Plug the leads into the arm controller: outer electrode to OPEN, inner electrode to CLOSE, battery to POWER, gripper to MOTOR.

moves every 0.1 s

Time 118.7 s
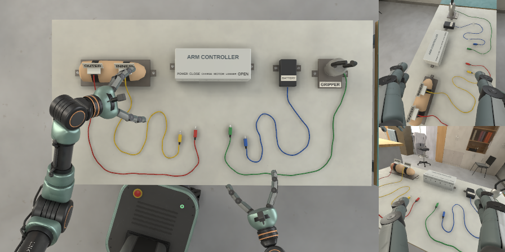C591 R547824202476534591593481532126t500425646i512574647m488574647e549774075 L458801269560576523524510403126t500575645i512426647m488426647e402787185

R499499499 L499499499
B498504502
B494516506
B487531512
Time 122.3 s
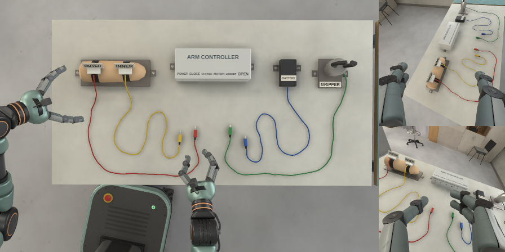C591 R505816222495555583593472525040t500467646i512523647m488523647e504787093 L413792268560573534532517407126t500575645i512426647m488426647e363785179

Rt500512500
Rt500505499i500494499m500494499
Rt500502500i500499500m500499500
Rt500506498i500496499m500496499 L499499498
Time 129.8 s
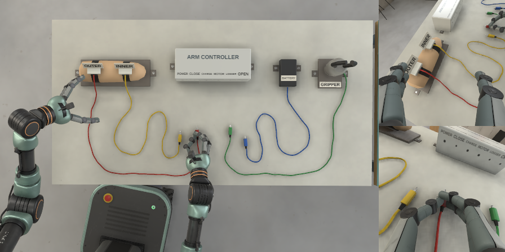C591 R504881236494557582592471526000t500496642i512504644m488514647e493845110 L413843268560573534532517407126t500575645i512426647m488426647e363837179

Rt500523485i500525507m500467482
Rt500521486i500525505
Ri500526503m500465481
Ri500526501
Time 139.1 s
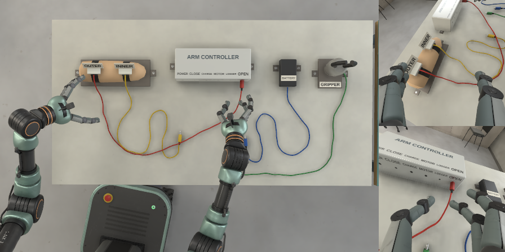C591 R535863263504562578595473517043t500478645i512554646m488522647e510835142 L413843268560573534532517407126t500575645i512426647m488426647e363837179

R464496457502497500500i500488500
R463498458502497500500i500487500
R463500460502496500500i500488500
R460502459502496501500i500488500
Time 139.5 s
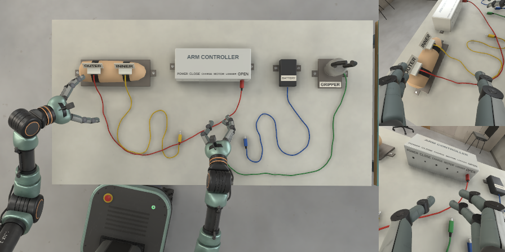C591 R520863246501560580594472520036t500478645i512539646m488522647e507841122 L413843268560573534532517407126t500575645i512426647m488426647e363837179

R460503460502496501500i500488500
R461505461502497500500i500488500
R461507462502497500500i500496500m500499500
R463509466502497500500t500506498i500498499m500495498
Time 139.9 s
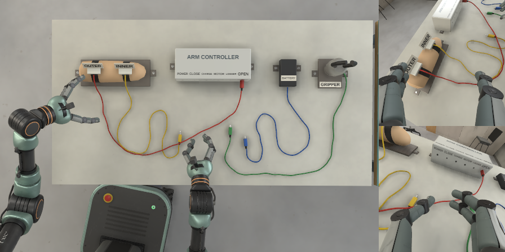C591 R504865230497558581593472523029t500478645i512527646m488522647e497843104 L413843268560573534532517407126t500575645i512426647m488426647e363837179

R466510469t500499500i500497500m500499500
R472511475i500496500m500501500
R477512481500499500500t500497501
R484513489i500497500
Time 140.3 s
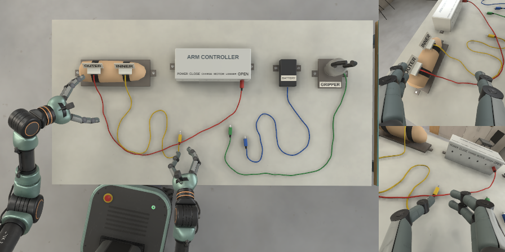C591 R492870220496557582593471525028t500478645i512524646m488521646e483844093 L413843268560573534532517407126t500575645i512426647m488426647e363837179

R491512495
R497507498
hold
hold
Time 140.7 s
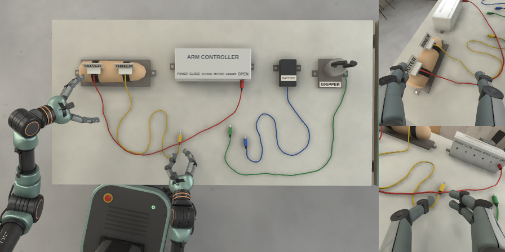C591 R489873218496557582592471525027t500477646i512522646m488521646e479844092 L413843268560573534532517407126t500575645i512426647m488426647e363837179

hold
R499499506
R499499513
R500500518500500501500
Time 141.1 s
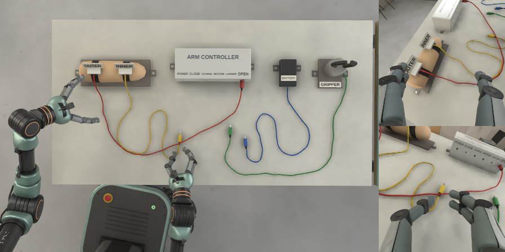C591 R489873221495557582592471525027t500477646i512522646m488522646e478844095 L413843268560573534532517407126t500575645i512426647m488426647e363837179

R500500520
R500500520
R500500519
R500503519501501500500
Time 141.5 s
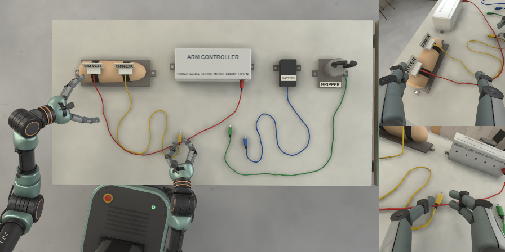C591 R489874229495557582593472525027t500477646i512522646m488522646e477846104 L413843268560573534532517407126t500575645i512426647m488426647e363837179

R500507517
R500513510
R500516503
R499513493
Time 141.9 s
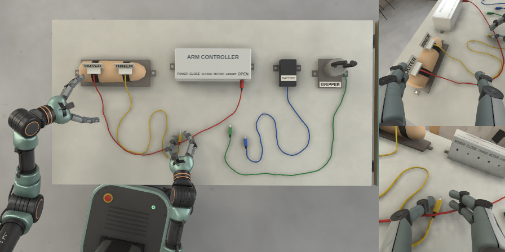C591 R490879235496557582593472524027t500477646i512522646m488522646e476847108 L413843268560573534532517407126t500575645i512426647m488426647e363837179

R499506487
R499502489
R499502494
R499503498
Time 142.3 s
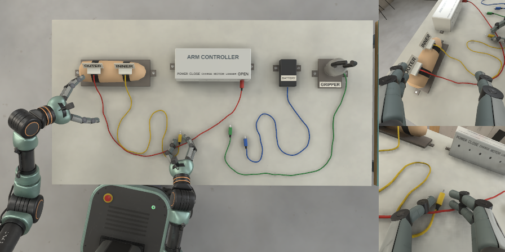C591 R489880231496556582593472524026t500478645i512522646m488522647e476846105 L412843268560573534532517407126t500575645i512426647m488426647e363837179

R500502498499500500500
hold
Rt500498500
R500502499t500503500i500497500m500496500
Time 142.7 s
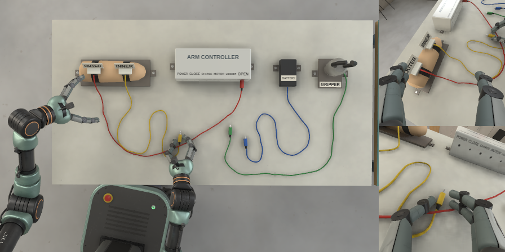C591 R489880231496557582593472524026t500479645i512522646m488522647e476846105 L412843268560573534532517407126t500575645i512426647m488426647e363837179

Ri500496500m500495500
R501502500i500496500
Rt500504500i500496500m500495500
R501501500i500496500m500495500
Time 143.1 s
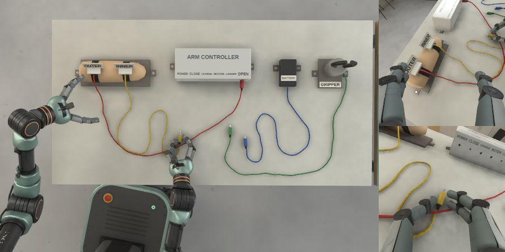C591 R489881231495557582593473524017t500483645i512517646m488516647e476846105 L412843268560573534532517407126t500575645i512426647m488426647e363837179

Rt500504500i500496500m500495500
Rt500504501i500496501m500495500
Ri500496501m500494500
Rt500504500i500495500
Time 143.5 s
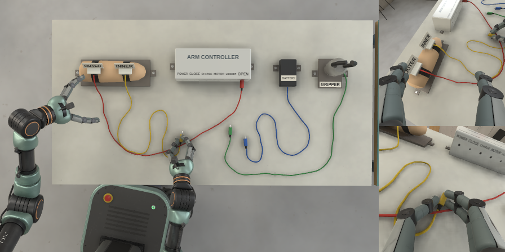C591 R489881231496557582593472524009t500486646i512512647m488513648e476846105 L413843268560573534532517407126t500575645i512426647m488426647e363837179

Rt500506500i500494500m500493500
Rt500501500i500494500m500495499
Ri500494500m500497499
Ri500494499
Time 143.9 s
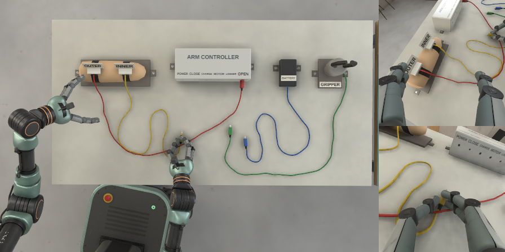C591 R489880231496557582593472524005t500487646i512506647m488513648e476846105 L413843268560573534532517407126t500575645i512426647m488426647e363837179

Ri500494499
Rt500514494i500491496m500487495
Rt500526486i500483490m500477489
Rt500533478i500478485m500469483
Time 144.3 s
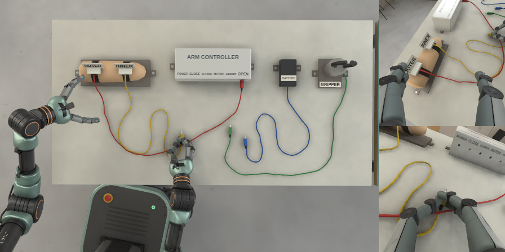C591 R489881231496557582593472524000t500493644i512498644m488513648e476846105 L413843268560573534532517407126t500575645i512426647m488426647e363837179

hold
Ri500482488
Rt500527481m500468483
Rt500527482
